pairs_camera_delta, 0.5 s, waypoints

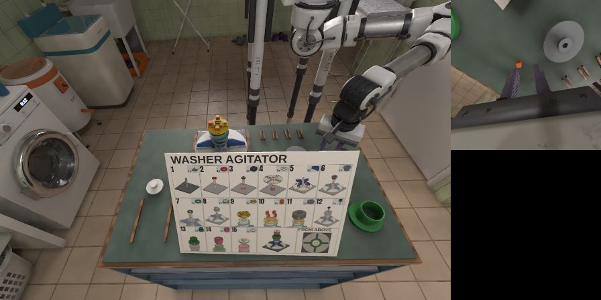R 333 2 656, 6 62 78, -85 -38 37, 28. Base. Camera 627, -7 -62 -78

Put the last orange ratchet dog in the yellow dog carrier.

position x=+23 y=+11 z=+6 rotation rx=-0.1 ry=+0.2 rz=-0.1 | base forward=+0 left=+0 turn_left=+0.0
